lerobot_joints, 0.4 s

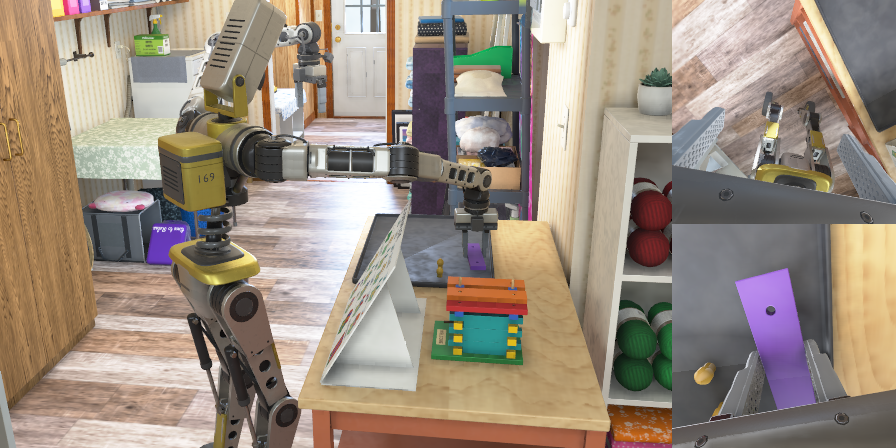R joints 88 37 -114 47 -74 70 -43, 573 -370 46, 1 0 -100, 78 -63 1, 39. L joints 141 33 -109 96 -48 97 -121, 381 133 403, 0 0 -100, 0 -100 0, 110. Torso joints 471. Base. Camera -773 -1686 797, 53 78 -34, 82 -57 -3
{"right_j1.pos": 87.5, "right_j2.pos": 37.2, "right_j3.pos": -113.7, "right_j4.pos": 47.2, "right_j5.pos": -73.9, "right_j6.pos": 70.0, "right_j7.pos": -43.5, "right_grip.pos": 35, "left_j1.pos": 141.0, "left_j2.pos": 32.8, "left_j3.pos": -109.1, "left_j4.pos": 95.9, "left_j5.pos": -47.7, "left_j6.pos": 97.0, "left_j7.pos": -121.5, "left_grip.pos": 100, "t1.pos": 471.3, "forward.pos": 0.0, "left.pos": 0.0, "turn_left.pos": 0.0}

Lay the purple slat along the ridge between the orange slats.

{"right_j1.pos": 101.1, "right_j2.pos": 50.5, "right_j3.pos": -118.4, "right_j4.pos": 62.7, "right_j5.pos": -74.3, "right_j6.pos": 76.0, "right_j7.pos": -21.8, "right_grip.pos": 26, "left_j1.pos": 141.0, "left_j2.pos": 32.8, "left_j3.pos": -109.1, "left_j4.pos": 95.9, "left_j5.pos": -47.7, "left_j6.pos": 97.0, "left_j7.pos": -121.4, "left_grip.pos": 100, "t1.pos": 471.3, "forward.pos": 0.1, "left.pos": 0.0, "turn_left.pos": 0.0}
